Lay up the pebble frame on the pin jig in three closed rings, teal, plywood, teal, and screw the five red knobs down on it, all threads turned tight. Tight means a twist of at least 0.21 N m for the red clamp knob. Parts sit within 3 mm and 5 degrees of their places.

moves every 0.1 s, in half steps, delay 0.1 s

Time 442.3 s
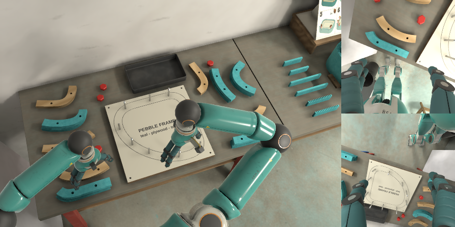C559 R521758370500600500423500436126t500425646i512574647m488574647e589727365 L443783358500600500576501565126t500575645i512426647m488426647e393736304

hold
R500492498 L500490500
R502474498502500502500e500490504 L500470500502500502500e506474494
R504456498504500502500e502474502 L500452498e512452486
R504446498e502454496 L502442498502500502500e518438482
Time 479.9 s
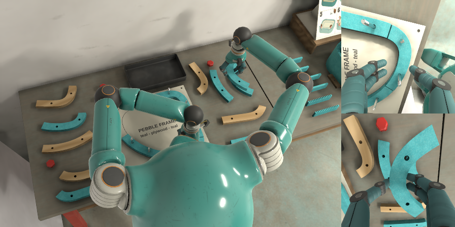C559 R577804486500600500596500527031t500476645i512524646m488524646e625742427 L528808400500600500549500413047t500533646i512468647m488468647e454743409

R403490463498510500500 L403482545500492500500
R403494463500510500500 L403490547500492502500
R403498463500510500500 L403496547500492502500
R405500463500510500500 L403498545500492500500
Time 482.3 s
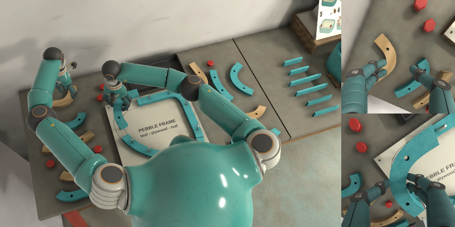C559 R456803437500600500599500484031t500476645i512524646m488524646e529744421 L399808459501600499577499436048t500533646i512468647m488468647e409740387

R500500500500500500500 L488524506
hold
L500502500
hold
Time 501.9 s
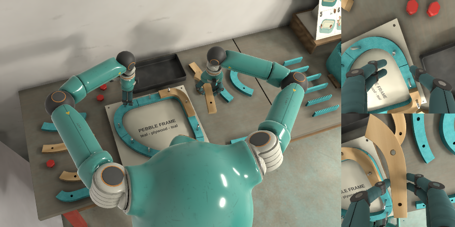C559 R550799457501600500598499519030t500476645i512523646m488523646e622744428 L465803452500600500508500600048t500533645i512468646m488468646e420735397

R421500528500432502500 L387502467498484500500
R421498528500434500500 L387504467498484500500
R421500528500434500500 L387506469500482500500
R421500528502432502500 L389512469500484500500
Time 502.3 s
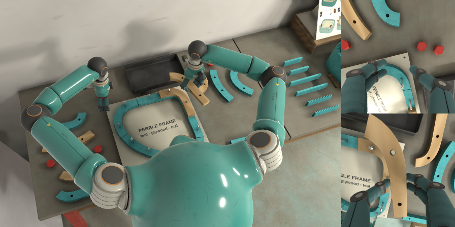C559 R532799463501600499576500565030t500476645i512523646m488523646e605746436 L440803444500600500495500600048t500533645i512468646m488468646e405733382

R421500528502432502500 L397520469498484502500
R421500528500434502500 L409528473500486502500e473498455
R421500528500434500500 L440534482500490500500
R421500528502434500500 L470532491
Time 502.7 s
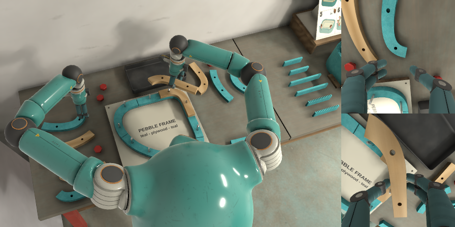C559 R514800469500600499535501594030t500476645i512523646m488523646e586745439 L419808438500600500483500599048t500533645i512468646m488468646e396733370

R423504528500436502500 L490522498
R431504526500440502500
R447506519502458500500
R466508511502478500500
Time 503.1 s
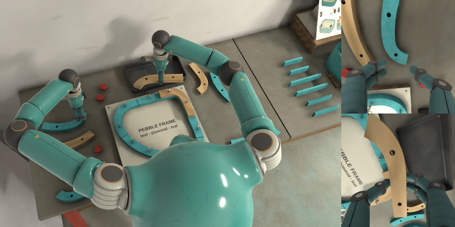C559 R498800474501600499489501599030t500476645i512523646m488523646e566743438 L417812437500600500482500598048t500533645i512468646m488468646e395735369

R484506506
hold
hold
hold
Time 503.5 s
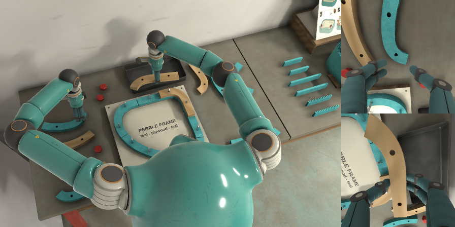C559 R495801475501600500483500599030t500476645i512523646m488523646e559742437 L417812437500600500482500598048t500533645i512468646m488468646e395735369

hold
B499500501
B494500511
L500500498 B485500529
R498496496 B476500544
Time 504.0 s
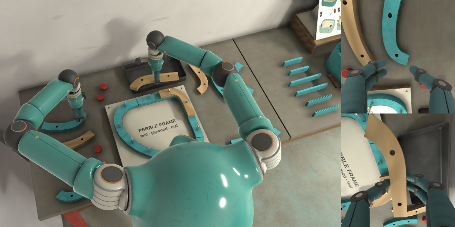C559 R494802475500600500482500598030t500476645i512523646m488523646e559743436 L416812436500600499481501598048t500533645i512468646m488468646e395734366

B473499550
B475499546
B483500532
B493500513
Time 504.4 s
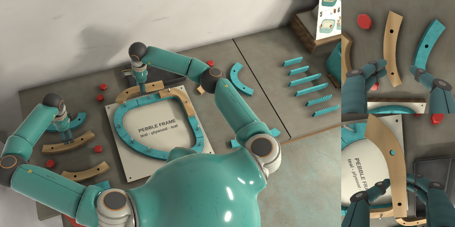C559 R477801457500600500469500595030t500476645i512522646m488523646e547742429 L406812407500600500467500595048t500533645i512468646m488468646e395734337

hold
hold
hold
hold
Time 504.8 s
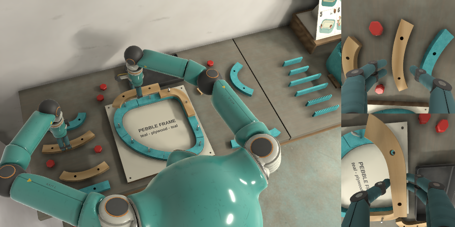C559 R475802455501600500467500594030t500476645i512523646m488523646e545742428 L405812404500600500465500594048t500533645i512468646m488468646e396735332

hold
hold
R500502502 L500504500
R500512502 L502516500
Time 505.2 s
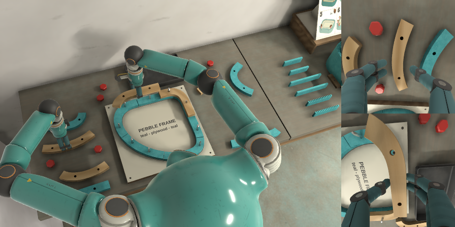C559 R475801455500600500467500594030t500476645i512522646m488523646e545742428 L405812404500600500465500594048t500533645i512468646m488468646e396734333

R500522500500498500500 L504532498
R500520500 L502540498
R500510502 L500538500500498500500
L502530500
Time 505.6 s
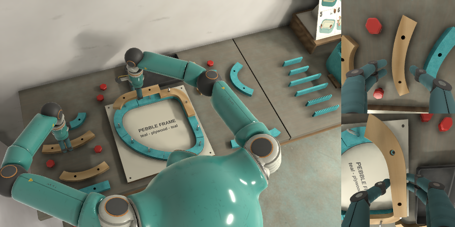C559 R475805455500600500466500594030t500476645i512522646m488523646e545744428 L405818403500600500465500594048t500533645i512468646m488468646e396737333

L502526498
L500522500
L500520500
hold
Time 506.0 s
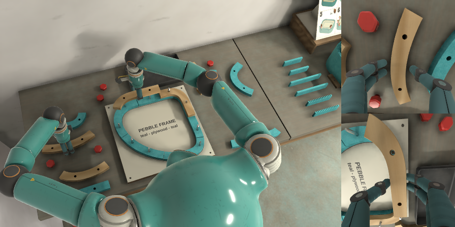C559 R475805456500600500466500594030t500476645i512522646m488523646e545744428 L405824404500600500465500593048t500533645i512468646m488468646e396741334

hold
hold
L500500500
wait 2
R500500502
hold
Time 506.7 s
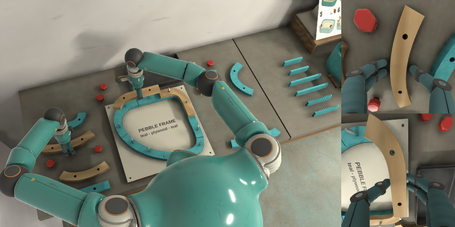C559 R475805456500600500466500594030t500476645i512523646m488523646e545744428 L405825404500600500465500594048t500533645i512468646m488468646e396741334

R500500500
hold
Lt500496500i500504500m500504500
R500500498502500500500 Li500505500m500505500
R500502496506500502500 Lt500495500
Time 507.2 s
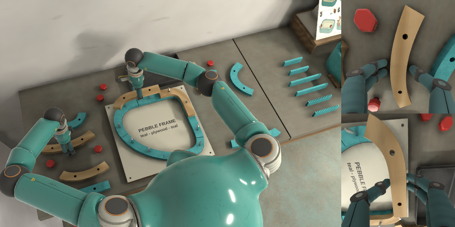C559 R475805456500600500466500594030t500476645i512522646m488523646e545744428 L405825404500600500465500594045t500532645i512470646m488470646e396741334

R500502496508500502500 Lt500495500i500505500m500505500
R500500498508500502500 Lt500495500i500505500m500505500
R500498500508500502500 Lt500496500i500505500m500505500
R500500500506500502500 Lt500495500i500505500m500505500
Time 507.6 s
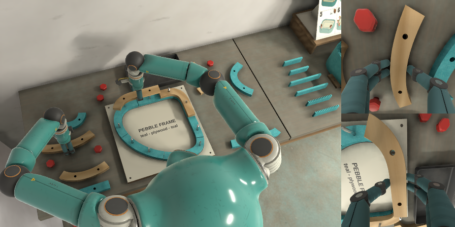C559 R475806455499600506466494594030t500476645i512522646m488523646e548745429 L405825404500600500465500594033t500526645i512476646m488476646e396741334

R500500500504500500500 Lt500500501i500501500m500500501
Lt500495499i500503499m500503499
R500500500502500500500 Lt500490497i500507498m500507498
R500502500 Lt500486495i500510497m500510497
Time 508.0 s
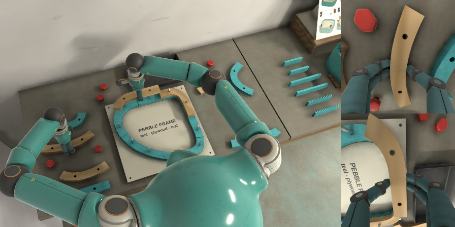C559 R475806455498600509466491594030t500476645i512522646m488523646e549745429 L405825404500600500465500594031t500525646i512477647m488477647e396741334

R500510500
R500516500 Lt500487496i500511497m500511497
R500520500
R500522500i500491498m500489497
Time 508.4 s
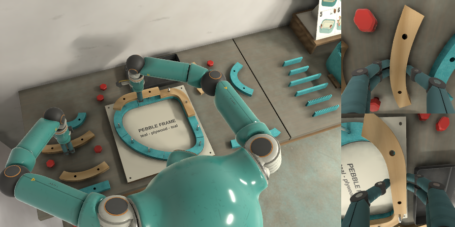C559 R475808455498600509466491594030t500476645i512522646m488523647e549746429 L405825404500600500465500594029t500524645i512477646m488477647e396741334

R500534498
R500540500
R500528502
R500518500
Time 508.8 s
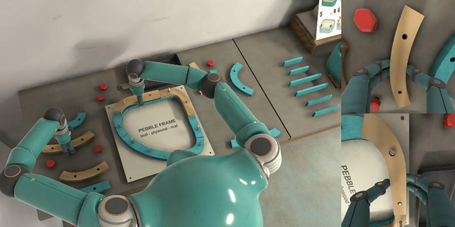C559 R475815455498600509466491594030t500476645i512522646m488523646e549749429 L405825404500600499465501594029t500524645i512477646m488477647e396741334

R500514500
R500510502
hold
hold
hold
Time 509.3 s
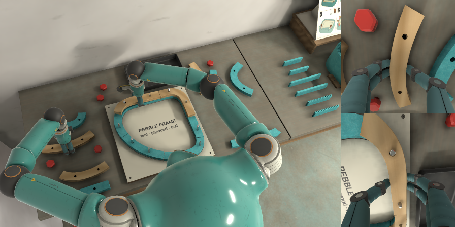C559 R475816455498600509466491593030t500476645i512523646m488523646e548750428 L406825403500600500465500594029t500524645i512477646m488477647e396741334

hold
hold
L498500504
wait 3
R500504502498500496500
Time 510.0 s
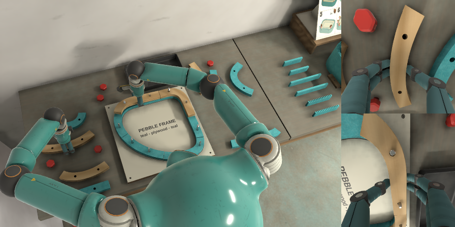C559 R475816455498600509466491593030t500476645i512523646m488523646e548750428 L405825404500600500465500594029t500524645i512477646m488477647e397741335

R500500500498500492500
R498498500498500490500
R498494502496500492500
R500494500498500496500
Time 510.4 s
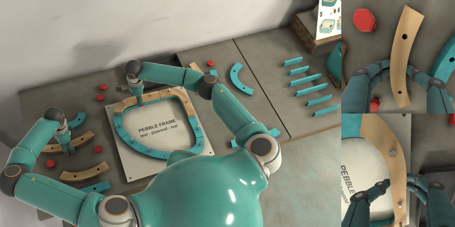C559 R475816455503600508465494594030t500476645i512523646m488523647e545749427 L405825404500600500465500594029t500524645i512477646m488477647e396741335

hold
R500496500
hold
R500496500500500498500 L500500498
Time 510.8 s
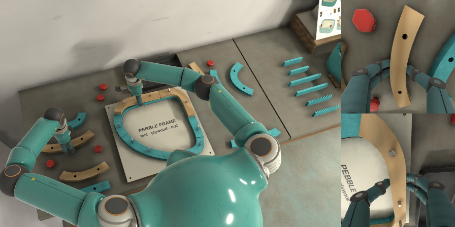C559 R475816455505600507465495594030t500476646i512522646m488523647e543749426 L405825404500600500465500594029t500524645i512477646m488477647e396741335

R500496500498500496500
R498494500496500492500
R498494500496500490500
R498494500498500492500
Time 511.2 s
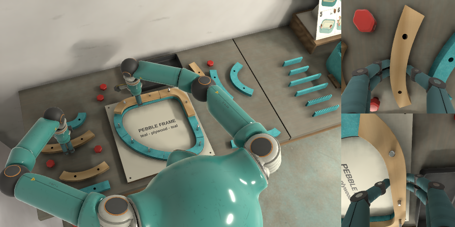C559 R475815455509599505465498594030t500476646i512522646m488523647e540748425 L405825404500600500465500594029t500524645i512477646m488477647e396741335

hold
R500496500500500498500
hold
hold
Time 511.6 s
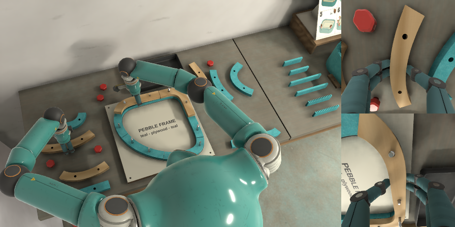C559 R475815455512599505465500594030t500476646i512522646m488523647e537748423 L405825404500600500465500594029t500524645i512477646m488477647e396741335

R500494500502502496500
R498494498504502494500
R498494498504500494500
R498494500502500496500
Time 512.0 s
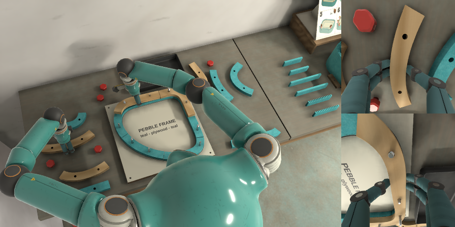C559 R475815455515599507465499594030t500476646i512522646m488523647e535747422 L405825404500600500465500594029t500524645i512477646m488477647e396741335

hold
hold
R498494500500500494500
R498494500500500490500
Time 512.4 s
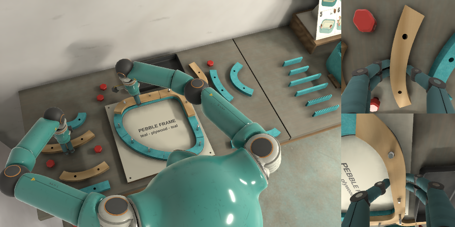C559 R475815456516598507465499594030t500475646i512522646m488523647e534747421 L405825404500600500465500594029t500524645i512477646m488477647e396741335

R498494500500500490500
R498492500500500492500
hold
hold
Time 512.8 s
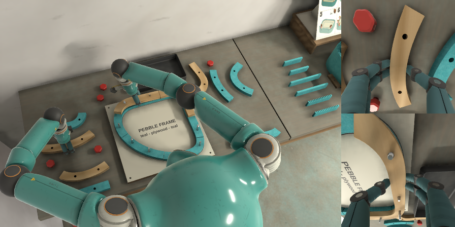C559 R475814456523597508465501594030t500475646i512522646m488522647e527747415 L405825404500600500465500594029t500524645i512477646m488477647e396741335

hold
R500500500
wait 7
Ri500493498m500491497
R500500500t500507498i500496499m500496499
Rt500499500i500501500m500501500
Rt500498500i500502500m500502500
Rt500497500i500503500m500503500
Rt500497500i500504500m500504500
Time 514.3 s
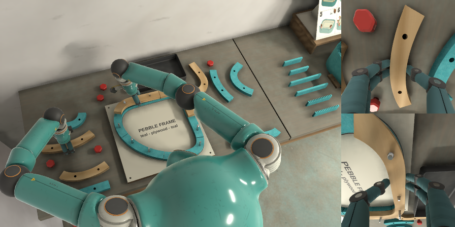C559 R475814456523597508465501594032t500474646i512523646m488523647e526746414 L405825404500600500465500594029t500524645i512477646m488477647e396741335

Rt500493500i500507500m500508500
Rt500495499i500507500
hold
hold
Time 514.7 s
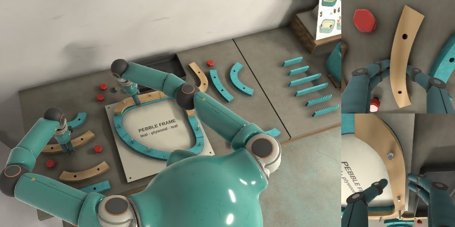C559 R475814456523597508465501594045t500467646i512529646m488530647e526746414 L405825404500600500465500594029t500524645i512477646m488477647e396741335

hold
hold
R502498502498500508500
R504498502496502516500
R506502502493502520500
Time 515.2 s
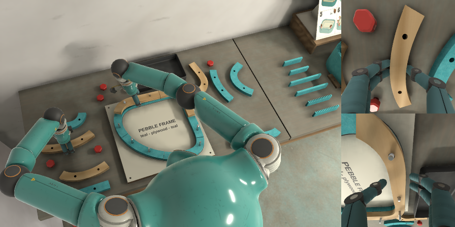C559 R475814455521598507465501594048t500467645i512532646m488532647e528747416 L405825404500600500465500594029t500524645i512477646m488477647e396741335

R504502502493500520500
R504502502495500520500
R504502500495500520500
R504504500493500520500
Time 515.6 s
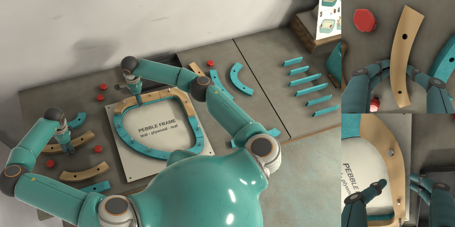C559 R475815456506600503466499594048t500467645i512532646m488532647e541748425 L405825404500600500465500594029t500524645i512477646m488477647e396741335

R504504502493502520500
R502502502496502512500
R500502500498500504500
R498500498
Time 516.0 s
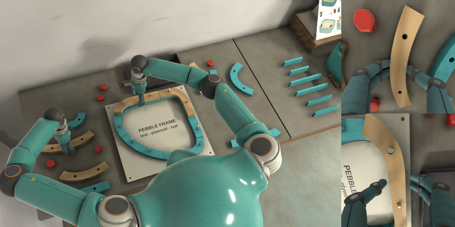C559 R476816456494600499467499594048t500467645i512532646m488532647e549750429 L405825404500600500465500594029t500524645i512477646m488477647e396741335

hold
Rt500504500i500496500m500496500
Rm500495500
Rt500504500i500496500m500495500
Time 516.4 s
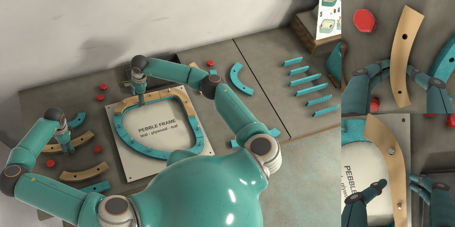C559 R476816456493600498466499594045t500468645i512530646m488531647e549751429 L405825404500600500465500594029t500524645i512477646m488477647e396741335

Rt500504500i500496500m500495500
Rt500504500i500496500m500495500
Rt500504500i500496500m500495500
Rt500504500i500496500m500495500
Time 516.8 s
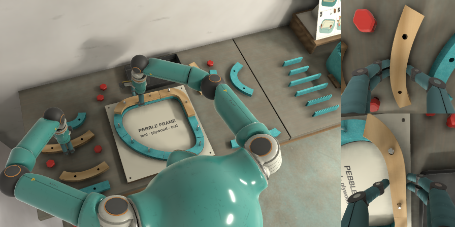C559 R476816456493600498466499594035t500473645i512525646m488525647e549751429 L405825404500600500465500594029t500524645i512477646m488477647e396741335

Rt500499500i500496500m500495500
Ri500496500m500500499
Rt500501500i500501500m500499499
R500500500t500507499i500498500m500495499
Rt500512497i500493498m500491498
Rt500514496i500490497m500488497
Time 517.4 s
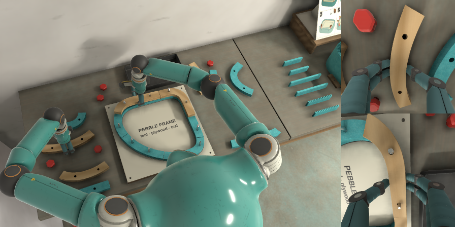C559 R476816456493600498466499594032t500474645i512523647m488523647e549751429 L405825404500600500465500594029t500524645i512477646m488477647e396741335

hold
Rt500513496
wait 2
R500498500504500500500
R500498500506500498500
R500496500506500498500
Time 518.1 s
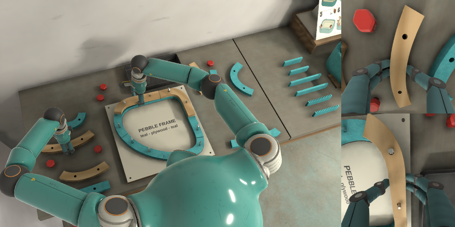C559 R476816456493600499466498594030t500475645i512521646m488522647e550750429 L405825404500600500465500594029t500524645i512477646m488477647e396741335

R500496500508500498500
hold
R500496502
hold
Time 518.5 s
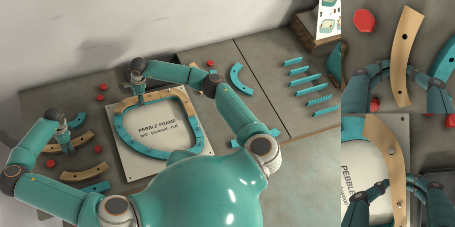C559 R476816456494600504466495594030t500475645i512521646m488522647e550750429 L405825404500600500465500594029t500524645i512477646m488477647e396741335

hold
R500500500
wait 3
Rt500508498i500495499m500493498
Rt500501500i500499500m500499500
Rt500499500i500501500m500501500
Rt500498500i500502500m500503500
Rt500497500i500504500m500504500
Rt500494500i500507500m500508500
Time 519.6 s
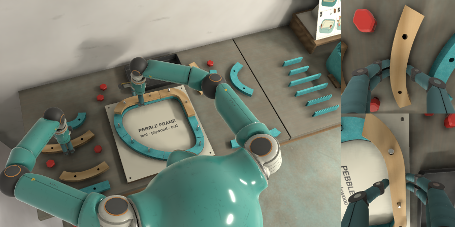C559 R476815456494600504466494594034t500472646i512523646m488524647e550750429 L405825404500600500465500594029t500524645i512477646m488477647e397741335

Rt500493500i500508500m500507500
Rt500497500
Rt500499500
hold
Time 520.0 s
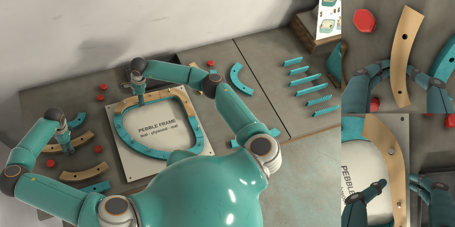C559 R476816456494600504466494594047t500467646i512531647m488531647e550750429 L405825404500600500465500594029t500524645i512477646m488477647e396741335

R494498498498500500500
R478496493492496498500
R466494489488492498500
R462496485492488500500
